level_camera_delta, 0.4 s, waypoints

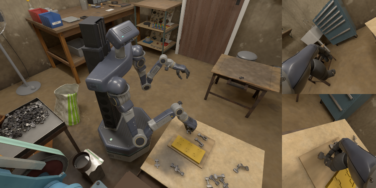R 329 927 638, 0 100 0, 99 0 -16, 0, tips 15 36 124, 16 56 126, 6 43 66, -10 41 59, -20 39 54. L 351 763 1042, 41 91 -10, -88 42 22, 32, tips 15 -23 125, 24 -70 126, 7 -70 125, -10 -41 66, -22 -39 59. Base. Camera 1424, -1 67 74, 100 2 0

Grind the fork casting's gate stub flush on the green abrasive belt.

R497499503501464500501t501515494i502484494m500500500r500500499l500501500 L500500501500500500499t500500500m500500500r500500500l500500500 B500500500
